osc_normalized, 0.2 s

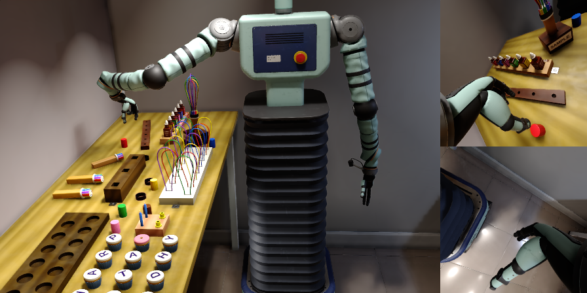R 55 -335 555, -67 24 -70, 64 -27 -71, 81, tips 13 -10 103, 18 89 104, 3 90 105. L 69 661 943, -9 4 -100, -88 47 10, 35, tips 12 -7 104, 13 -72 105, 5 -37 62. Base. Camera -1852 30 1588, 92 12 -37, 10 -99 -6

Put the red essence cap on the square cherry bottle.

[0.000, 0.000, 0.000, 0.000, 0.000, 0.000, -1.00, 0.000, 0.000, 0.000, 0.000, 0.000, 0.000, 0.000, 0.000, 0.000, -0.043, 0.155, -0.163, 0.030, 0.043, -0.076, 0.15, 0.000, 0.000, 0.000, 0.000, 0.000, 0.000, 0.000, 0.000, 0.000, 0.000, 0.000, 0.000]
